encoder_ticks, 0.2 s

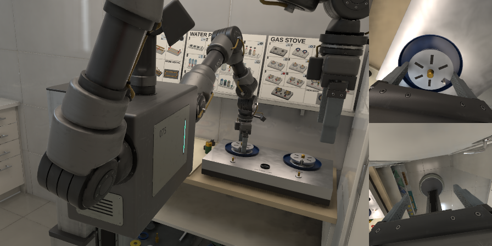R joints 164 -1 -141 92 -32 72 -172, 450 -76 479, 0 0 -100, 0 -100 0, 110. L joints -7 126 -63 103 -16 23 -63, 194 721 112, 0 1 -100, 30 -95 -1, 101. Torso joints 722. Base. Camera 393 -643 631, -32 90 -30, 93 36 5
3912,2038,447,3100,1687,2864,89,110,1967,3481,1326,3216,1869,2311,1330,101,722,0,0,2048

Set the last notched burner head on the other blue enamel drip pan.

3912,2037,447,3100,1687,2865,89,110,1966,3479,1324,3210,1869,2321,1327,110,722,0,0,2048
